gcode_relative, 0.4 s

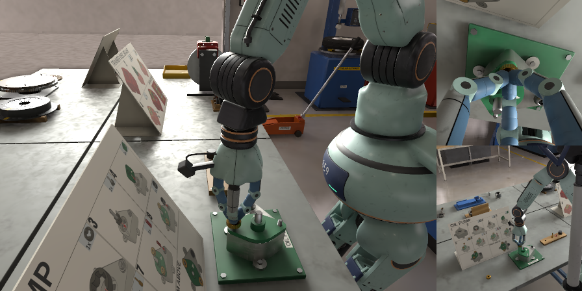R 360 239 95, 0 0 -100, -20 -98 0, 0, tips 0 -7 146, 6 2 146, -5 3 146. Base. Camera 416 678 456, -5 -89 -45, -100 4 2

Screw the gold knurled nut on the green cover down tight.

G91 G1 X-0.2 Y0.5 Z-0.1 A0.0 B-0.1 C-7.5 S0.0
